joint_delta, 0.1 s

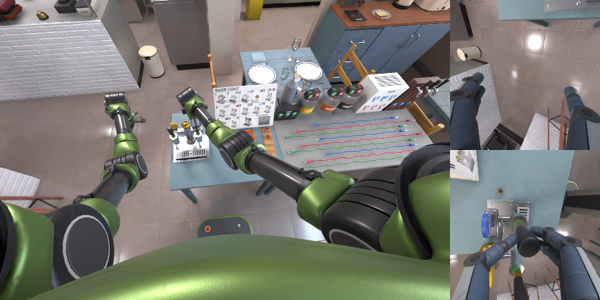R joints -30 45 42 -11 -62 -158, 648 101 1046, -22 -5 -97, -96 -18 22, 20, tips 0 -20 144, 12 17 146, -12 17 146. L joints 18 36 57 -13 -103 -16, 688 443 1044, 45 16 -88, -89 4 -45, 126, tips 0 75 145, 12 -74 147, -12 -74 147. Torso joints 831. Base. Head -6 63. Camera 98 -4 1816, 45 -5 -89, -10 -99 0

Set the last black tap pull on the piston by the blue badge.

R498502493471491569486t500515495i500487495m500488496 L500501499500500500500 B500500500 E499500
